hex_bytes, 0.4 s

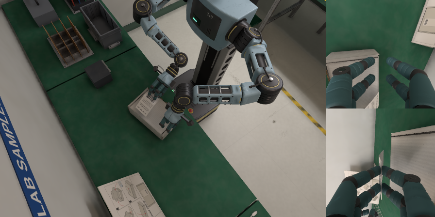R -28 934 482, -61 44 -66, 30 90 32, 0, tips 18 -5 129, 19 5 130, -19 5 130, -19 -5 129. L 47 920 319, -23 94 -25, -63 -34 -70, 19, tips 19 18 131, 19 -18 131, -19 -18 131, -19 18 131. Base. Camera 1102, 2 91 40, 100 -2 0

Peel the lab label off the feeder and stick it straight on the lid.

7457FE808800800800FFF800800800800800800800800800800800800800800800800800800D3E800800800800800800800800800800800800800800800
